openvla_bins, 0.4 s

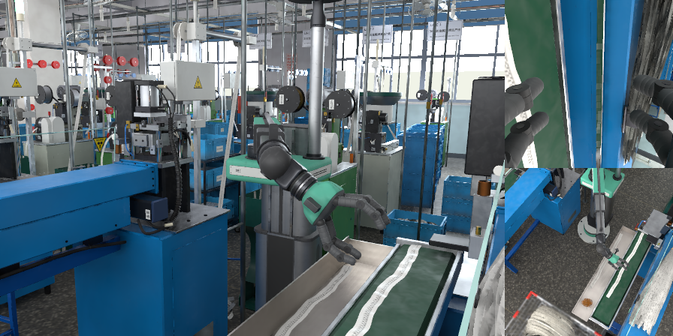R 227 141 871, 71 62 -33, 48 -77 -42, 80, tips 18 -48 147, 18 48 147, -18 48 147, -18 -48 147. Camera 1374, 1 -98 -18

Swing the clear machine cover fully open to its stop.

done
